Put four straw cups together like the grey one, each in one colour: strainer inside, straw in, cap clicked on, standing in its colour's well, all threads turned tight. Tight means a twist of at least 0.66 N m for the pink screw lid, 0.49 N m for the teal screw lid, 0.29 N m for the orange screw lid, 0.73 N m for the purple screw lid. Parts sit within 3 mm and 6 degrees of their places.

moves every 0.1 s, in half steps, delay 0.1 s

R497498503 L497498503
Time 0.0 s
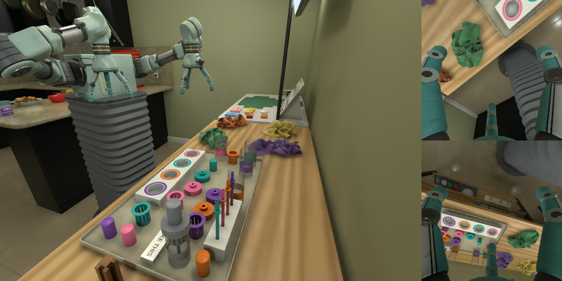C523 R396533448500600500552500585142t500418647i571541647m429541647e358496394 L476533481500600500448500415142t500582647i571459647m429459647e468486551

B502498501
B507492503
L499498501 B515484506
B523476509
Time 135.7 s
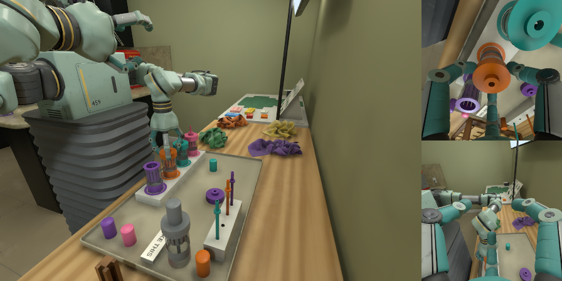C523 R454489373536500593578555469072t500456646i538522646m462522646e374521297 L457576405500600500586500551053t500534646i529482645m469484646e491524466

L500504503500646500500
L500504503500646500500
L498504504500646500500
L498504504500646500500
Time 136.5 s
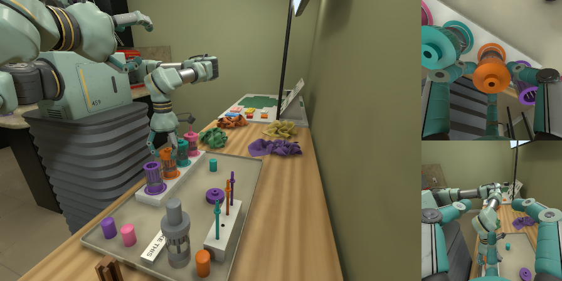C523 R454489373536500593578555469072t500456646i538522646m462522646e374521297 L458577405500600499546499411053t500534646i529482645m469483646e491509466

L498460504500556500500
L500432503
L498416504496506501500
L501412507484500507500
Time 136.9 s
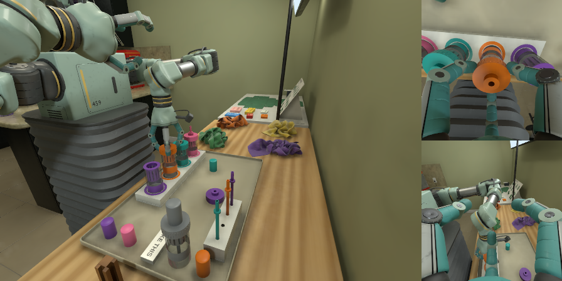C523 R455489373536500593578555470072t500456646i538522646m462522646e374521297 L458569405500600499523499403053t500534646i530483646m470483646e491501467

L505416511471500511500
L509418516461500515500
L514418520457500516500
L514416520456500517500
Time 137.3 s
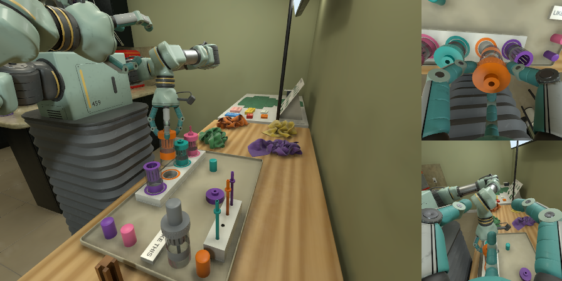C523 R454489373536500593578555469072t500456646i538522646m462522646e374521297 L458557405494599484523486404053t500534646i530483646m470483646e492499476

L515416522454500519500
L516416520454500519500
L515418522453500517500
L518418522453500517500
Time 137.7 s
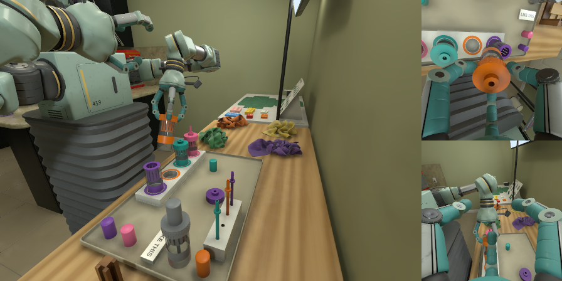C523 R454489373536500593578555469072t500456646i538522646m462522646e374521297 L461543408484590460526464410053t500534646i530483646m470483646e494503494

R500498506 L516420523453500517500
R505496523 L518420522454500519500i472516487m528518486
R513496540 L516418520454500519500
R517496553 L516418520454500519500
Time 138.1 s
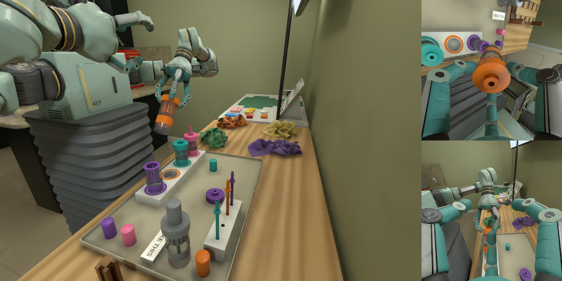C523 R455489375536500593578555469072t500456646i538522646m462522646e376521297 L464528411475572436531443424053t500534646i530483646m470483646e491512513

R517498550 L518418522453500517500
R512498536 L516420523453500517500
L515420522453500517500
L515420519453500517500
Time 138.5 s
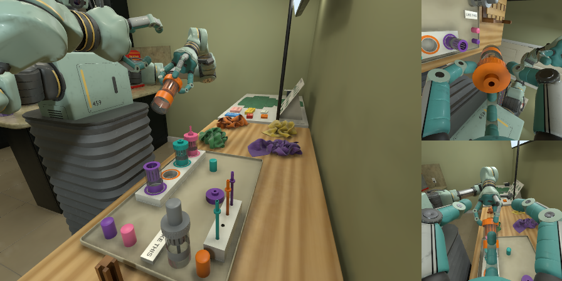C523 R458489382536500593578555470072t500456646i538522646m462522646e381521298 L467514413469550419538429441053t500534646i530483646m470483646e488519522

R497498503 L514420517454500519500
L515420516454500519500
L514422517454500519500
L514426517456500517500
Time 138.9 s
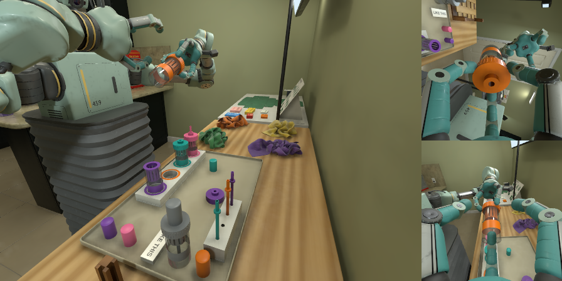C523 R458489382536500593578555469072t500456646i538522646m462522646e381521298 L469501416465524410546420461053t500534646i530483646m470483646e485527526

R498498504 L512432516459500514500
R502498514 L510444513467500512500
R506498527e520496503 L507458510476500509500
R516498549e537492507
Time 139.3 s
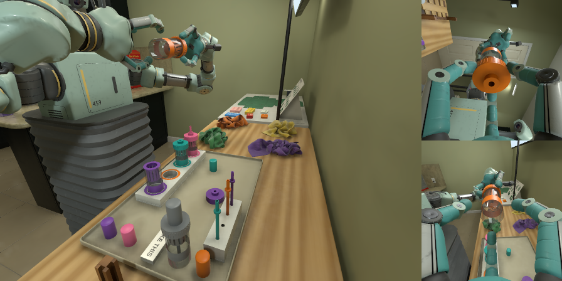C523 R459489383536500593578555469072t500456646i538522646m462522646e382521298 L472491418464503407552418477053t500534646i530483646m470483646e484534526

R521496566e553484513 L500488503
R525496573
R522498570
R517498556 L497498503499500501500
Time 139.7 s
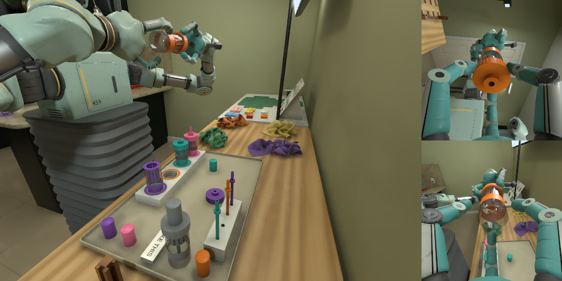C523 R463489394536500593578555470072t500456646i538522646m462522646e391518300 L472489418464500407553418479053t500534646i530483646m470483646e484535525

R512498541
hold
hold
hold
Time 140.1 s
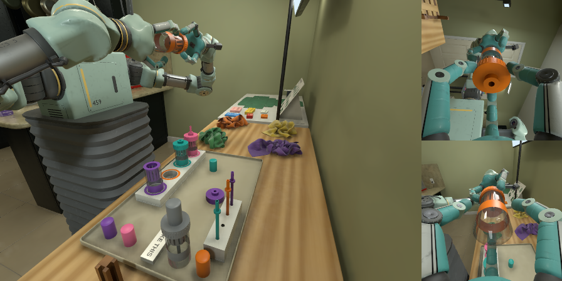C523 R465489399536500593578555470072t500456646i538522646m462522646e395517302 L472489418464500407553418480053t500534646i530483646m470483646e484535526

hold
R497498503
hold
L496498498
hold
L494498497
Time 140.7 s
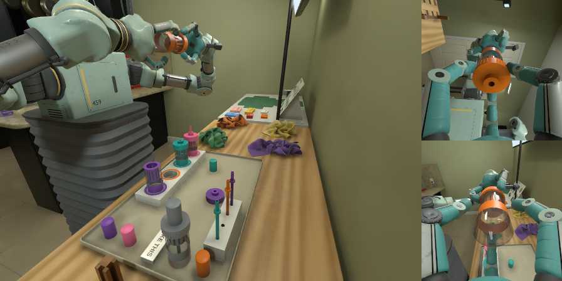C523 R465489399536500593578555469072t500456646i538522646m462522646e395517302 L472489418464500407553418480053t500534646i530483646m470483646e484535525

hold
hold
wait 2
R501498501t500508500i493496500m507496500 L499496501
Rt500512500i490494500m510494500
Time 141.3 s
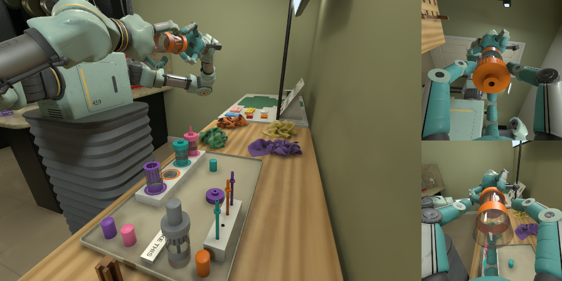C523 R464489399536500593578555469072t500456646i538522646m462522646e395517302 L472489418464500407553418480053t500534646i530483646m470483646e484535525

R501500501t500511500i490494500m510494500
Rt500511500i490494500m510494500
Rt500503499i496498499m504498499
Rt500510496i486492494m514492494
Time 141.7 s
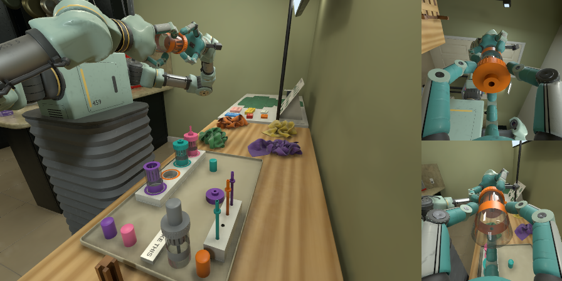C523 R465490399536500593578555470048t500468646i528515646m472516646e395517302 L472489418464500407553418480053t500534646i530483646m470483646e484535525

Rt500519492i475486487m524486488
Rt500523491i471484485m528484486
Ri472485486
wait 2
R499498501503500506500m527484486 L496498501497500494500
R499498501515500539500 L496498501488500470500
R499498501529500577500 L496498501476500440500
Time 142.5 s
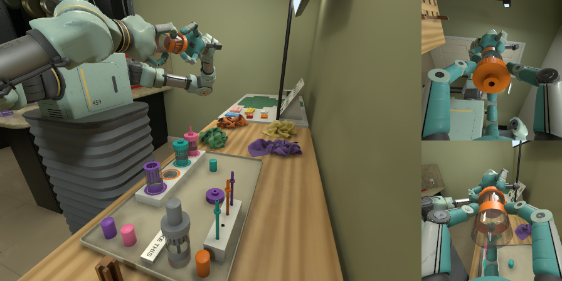C523 R465490399536500593575559471045t500470646i527515646m473516646e395517302 L472489418464500407550416481053t500534646i530483646m470483646e484535525

R499496501541500607500 L497496500468502417500
R499496501548502620500e486458497 L497496500464500407500
R497496500548502623500 L497496500463500406500
R496498501546502624500 L496498501463500406500
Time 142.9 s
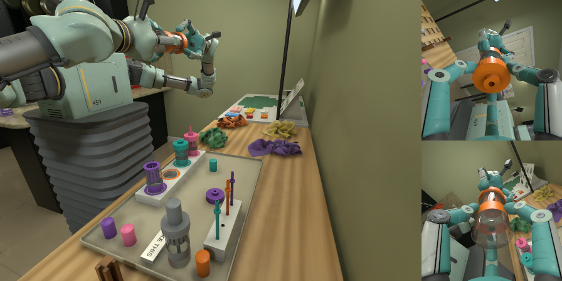C523 R465489399536500593533594488045t500470646i527515646m473516646e394513301 L472489417464500407511401496053t500534646i530482646m470483646e484537523

R496498501548500623500 L496498501463500406500
R497498503548500623500 L496498501463500406500
R499498501548500623500 L497496500463500406500
R499498501546500624500 L497496500463500406500
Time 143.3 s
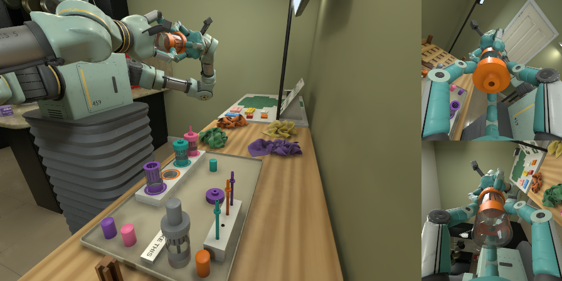C523 R465489399536500593465592514045t500470646i527515646m473516646e391507301 L472489417464500407460410516053t500534646i530482646m470483646e485540520

R499498501546500624500e491456503 L497496500463500406500
R497498503546500624500 L499498501463498406500
R497498503548502623500 L499498501464498404500
R497498503548502623500 L497496503464500404500
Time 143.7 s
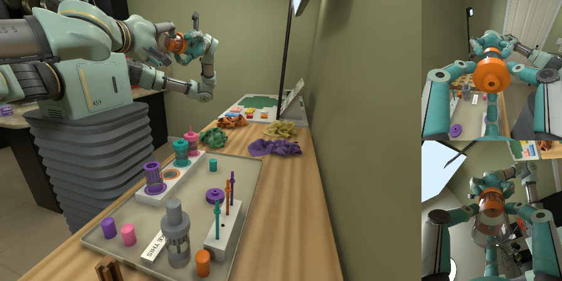C523 R465490399536500593415541533045t500470646i527515646m473516646e390500301 L472489417464500407421448531053t500534646i529482646m469483646e485542518

R497496503548500623500i472486486 L497496500464500404500i474517488m529516486
R497496500548500623500 L497496500463500406500
R499498501546500621500e497452511 L497498500463500406500
R499498501545500623500 L499498501463500406500
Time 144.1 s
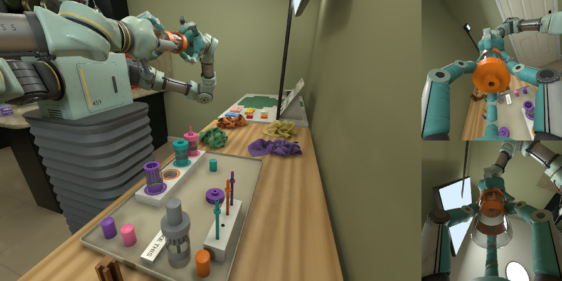C523 R465489399537499593415459533045t500470646i527515646m473516646e388492302 L472489417464500407407510536053t500534646i530483646m470483646e485544515

R497498503545500623500 L497498503463500406500
R497498503545500617500 L497498503466500411500
R497498503533500584500 L496496501475498436500
Ri468493486m522478487 L497496500485498461500i477520488m532512486
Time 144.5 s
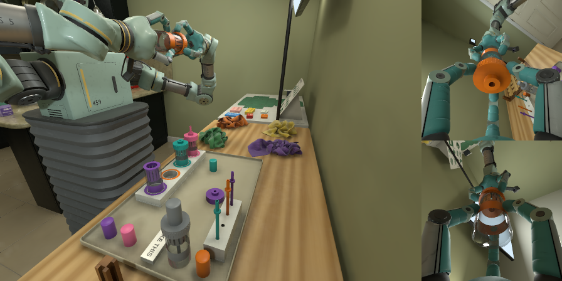C523 R466490400537500593458411516045t500471646i531507645m480522645e387485304 L472489417464500407424558530053t500534646i525479645m466488646e485545514

R496496501507500519500i465498485m516473487 Li480522489m535508486
R496496501i463501486m514471487 Lt499477492i483524489m536506486
L499498501
Ri464501486m516470487 Li482525488m536507485
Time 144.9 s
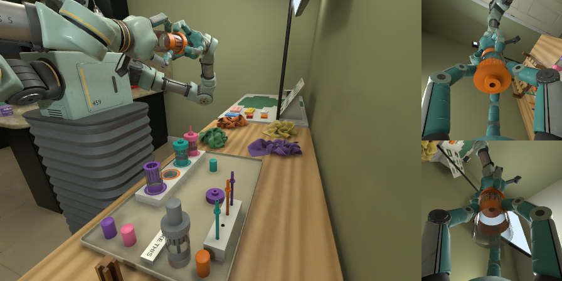C523 R466489399537500593465408514044t500470646i530508645m479521645e386484304 L472489417464500407427563528053t500534646i525479646m466487646e485545513

R497498503503498503500i464502486m516469486 L497498503499500496500
R497498503504498507500 L499498501497500491500t499478492i483526488m537506485
R497498503504498510500i465502486m516468485 L499498501496500490500
R496496501505500511500 L499498501496500487500t499477492i483527488m538505485
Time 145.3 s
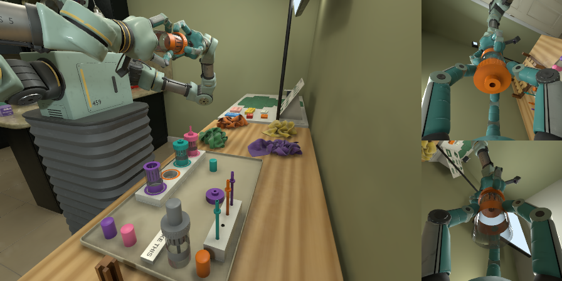C523 R465490400536500593465407514044t500470646i529510645m478521645e387484304 L472489417464500407428563528053t500534646i525479646m466487646e485545513

R496496501505500511500t501521491i464503486m515467485 L497496503495500489500
Lt499477492i484529488m539503485
Lt499477491m539503484
Rt501521491i464503485m516467484 L497498500t499477491i485530487m540502484
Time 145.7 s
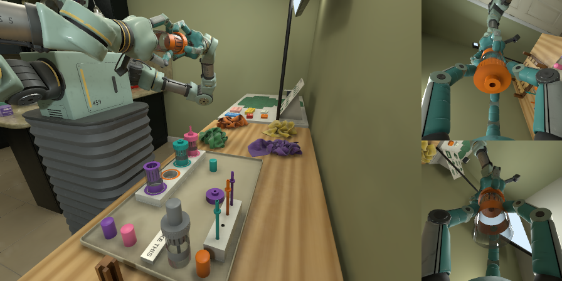C523 R465489400536500593467406513044t500470646i528511646m477518645e386484304 L472489417463500407429565527053t500534646i525479646m466487646e485545513

Lt499478492i485531487
Lt499478492m540501484
Lt499478492i485532487
Lt499477492m540501484
R496498501 Lt499477491i485532486
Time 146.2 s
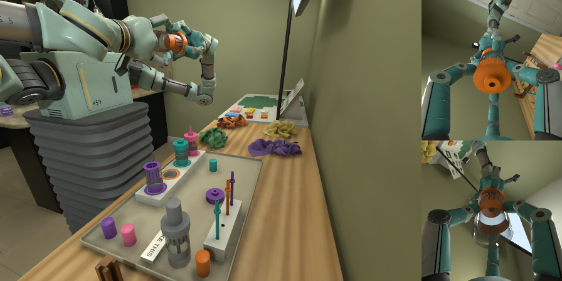C523 R465489400536500593467406513044t500470646i528512646m477518645e386484304 L472489417464500407429565527053t500534646i527480646m467486646e485545513

Lt499477492m540500484
R497498500 Lt498478492i484533486
R497498500 Lt498478492
Rt501521491i463503485m515468485 Lt498478492m539500484
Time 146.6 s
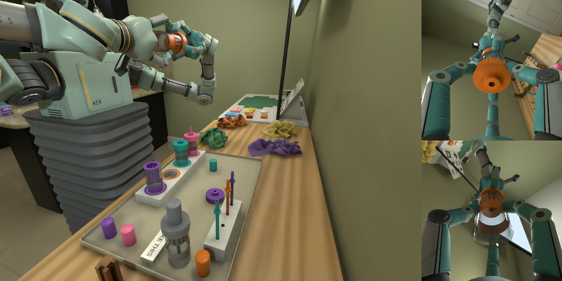C523 R465489399536500593467407513044t500470646i528512646m477518645e386484304 L472489417464500407429565528053t500534646i528481646m468485646e485545513

Lt498477492
Lt498477491
Rt501516494i471500489m514475489 Lt498478491i483532485
R496498498t500506498i491499498m505493498 Lt498478491
Rt500499500i500501500m499500500 Lt498478492
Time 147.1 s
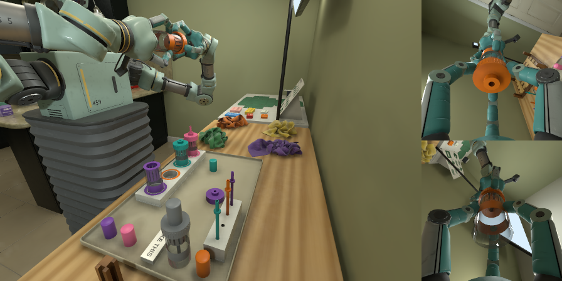C523 R465489399536500593467407513044t500470646i528511646m477518645e386484304 L472489417464500407429565527053t500534646i529481646m469485646e485545513

Rt500498500i502503500m497498500 Lt498478492i478529485m534503485
Rt500498500i504503501m497498500 L496496504t499478492i469519485m522510490
Rt500496500i504503500m497498500 Lt499479492i462511486m513515493
R497500497t500491500i507507500m491501500 L497496503499500499500t499479492i460509486m510518494
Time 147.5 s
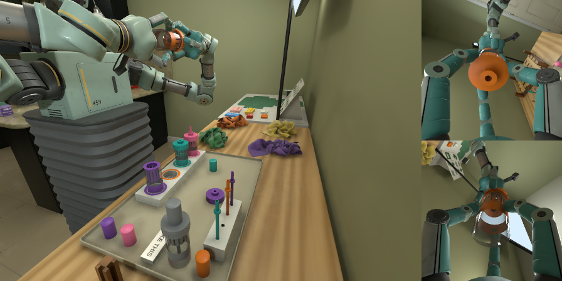C523 R465489399536500593470405511052t500467646i531513646m473524646e386484304 L472489417464500407431567527055t500533645i544495646m487474642e485545513

R489498480t500491500i506507500m489501500 Lt499479492i460509486m511519493
R480496458i504506500m490499500 Li460510485m513519492
R471496431499500499500m496498500 Li461512484m516519490
R463500414494500500500t500499501i501502501 L496500498501500501500
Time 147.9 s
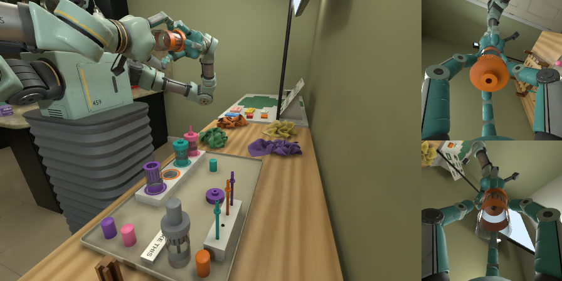C523 R464490396536500593470405511068t500458646i536519646m464523646e383484303 L472489417464500407431568527053t500533645i538488647m478478645e485545513

R463516411483500497500e434496491 L494510497508500506500i465515484m521518489
R465538420468498495500e445498494 L493524496521500510500
R472564433455496493500e462504495 L490542495536498518500
R479584443446494493500e473516492 L487558493549494525500i467515485m524518488
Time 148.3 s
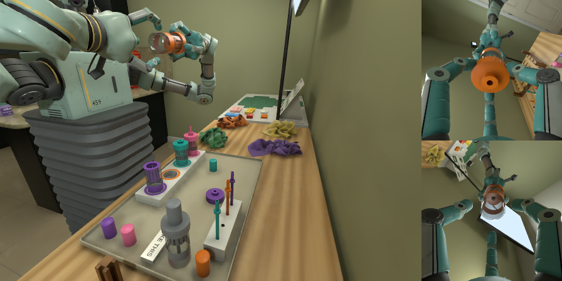C523 R458492382536506593469407518070t500457647i537521647m463522646e372484301 L471491416464503407430565529053t500533645i534485646m474480646e485544514

R482596449444494493500e489520494 L486568491557490531500
R484602451442492491500e493514496 L483574488561488533500
R484606454442490491500e499514496 L483574488563484531500
R483606456442488491500e507508499 L482576487563482531500i468515485m525519487
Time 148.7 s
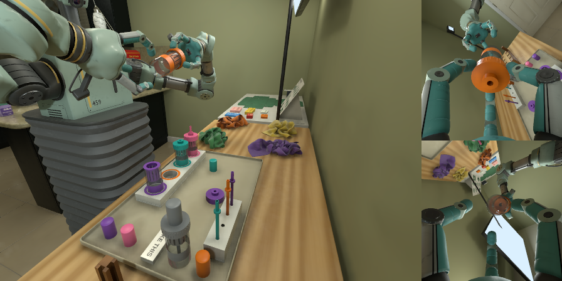C523 R455508373534532588464418544070t500457647i537521647m463522646e367487300 L469502415465525410420542542053t500533645i533484646m473481646e486538517

R484606457442486494500e511510497 L483574488563476529500
R484606457444484496500e516506499 L483576485562474527500
R484606457444482496500e521510499 L483574485560470526500
R484606457445480497500e525506501 L483576485559468524500
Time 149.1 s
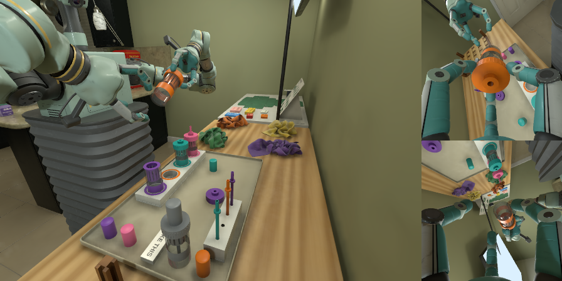C523 R453526365530557576457437564070t500457647i537521647m463522646e368489299 L467516412469550419410512542053t500533645i531483646m471482646e489530515

R484606457443478498500e528506501 L482576487559464521500
R486606459445478500500e535504502 L482576487557462520500
R484606460446476501500e537510501 L482576487556460516500
R484606460448476503500e544510503 L483576485555458514500
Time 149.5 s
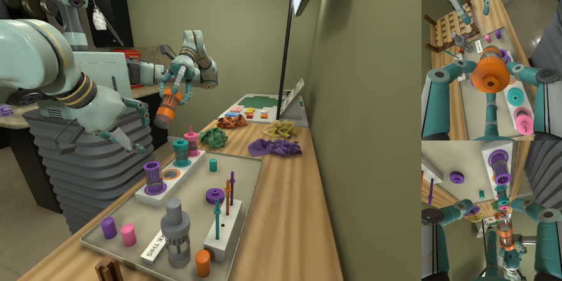C523 R450547356522580556447462576070t500457647i537521647m463522646e372491299 L464531410476574437403486520053t500533645i531482646m471482646e492522505

R484606457448474506500e549516503 L483576485555456511500
R486608459448474506500e554516504 L482576484555452509500
R486608459447472508500e561522506 L482576484552450506500
R485606461450472509500e562524507 L482576484551450501500
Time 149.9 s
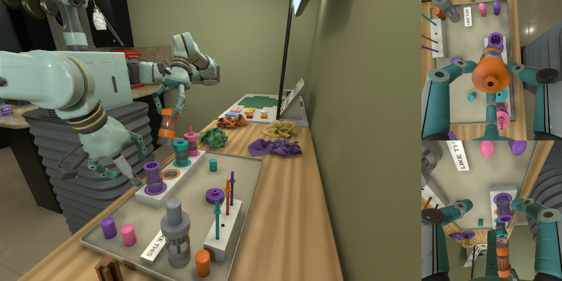C523 R448563349513592536438480575070t500457647i537521647m463522646e377493299 L462543408483588455403478494053t500533645i531482646m471482646e494518496

R485600461453472511500e568526510 L483578485550448500500
R487590466459476512500e562528510 L483576485548448496500
R491572473466480510500e558526511 L482574487544450494500t500479493i469515486m527519487
R493552481474486508500 L483566488538454491500
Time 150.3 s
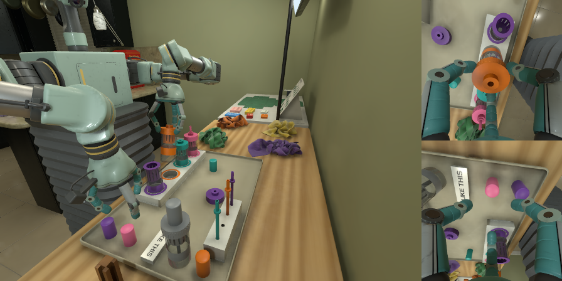C523 R445583341503600509426496567070t500457647i537521647m463522646e389498301 L460559405493598482411486456053t500533645i531482646m471482646e493515476

R495530491 L486552491530464491500
R494512497493496501500 L490536495523474492500
L493520498513484496500t500478492i472516486m529516486
hold
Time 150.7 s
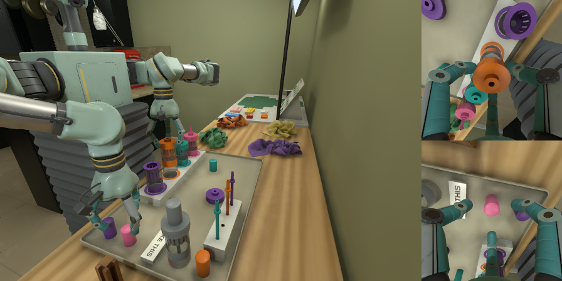C523 R444588338500600500423500564070t500457647i537521647m463522646e392500302 L458567404499600497421498439053t500534646i529481646m469484646e492516467

R500496503
Li473517486m530515486
hold
hold
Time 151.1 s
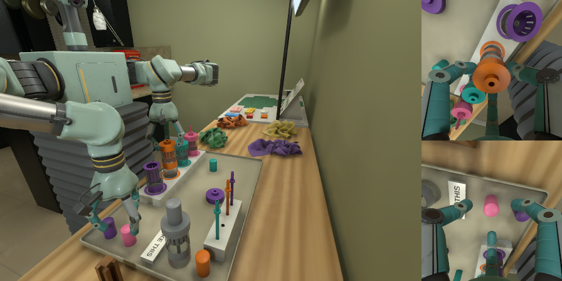C523 R444588338500600500423500563070t500457647i537521647m463522646e392500302 L458568404500600500423500436053t500534646i529482646m469484646e491516465

hold
hold
L498496504
hold
hold
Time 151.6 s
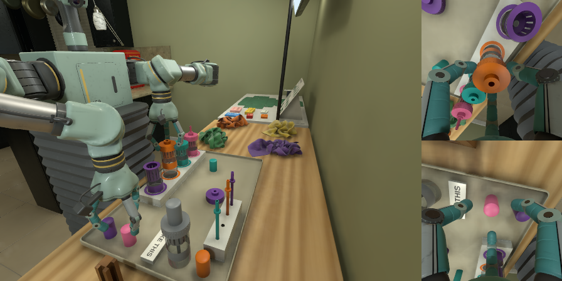C523 R444588338500600500423500563070t500457647i537521647m463522646e392500302 L458568404500600500423500436053t500534646i529482646m470483646e491516465

R498506504t500509500i492496500m507496501 L500502506500500503500
R500518503t500512500i489494500m510494501e508522500 L498508507501498504500
R500532503t500504500i493496500m507496501e510536499 L498514507501488504500
R499538501t500507498i491495497m509495497e506540497 L498516507500476503500
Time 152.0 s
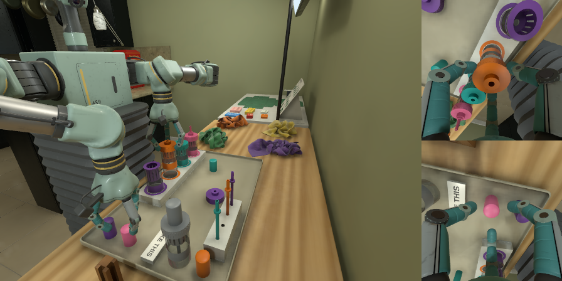C523 R445590338500600500423500563053t500466647i530517647m469518647e392501302 L458569404498600500423499436053t500534646i529482646m470483646e491516466

R499534501t500503500i497499500m503498500 L498514504501464501500
R497526503t500508498i492495497m508495497 L498514504500458500500
R498514504t500512496i486492494m515491494 L499512501500454500500i473517486m530515486
Rt500499501i502501501m499501501 L500514503500454500500
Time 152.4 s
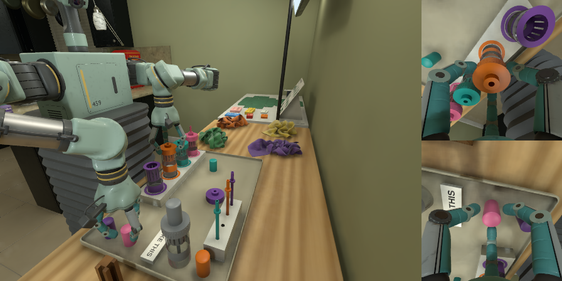C523 R444596338500600500423500563032t500475645i520512644m480512644e393506301 L458572404498600500440499420053t500534646i530483646m470483646e491521466

Rt500495502 L498518504500462500500
Rt500492503i509505504m491506504 L500520503500474500500
R499498501t500497501i504502501m496502501 L497520503e496530501
Rt500499500 L499518501e497524503
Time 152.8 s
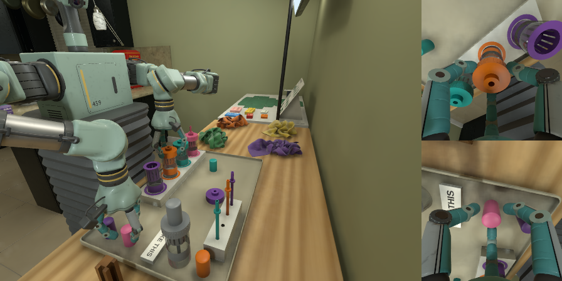C523 R445597338500600500423500563045t500469647i526515647m474515647e393507301 L458575405497600500454499411053t500534646i530483646m470482646e491525467

hold
hold
hold
hold
Li472516486m528517486
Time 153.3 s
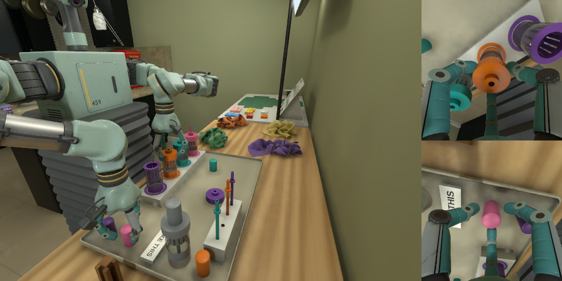C523 R444597338500600500423500563046t500469647i527515647m473515647e393506301 L458577404497600500455498411053t500534646i530483646m470482646e491527467

R500496503
R501496504
hold
hold
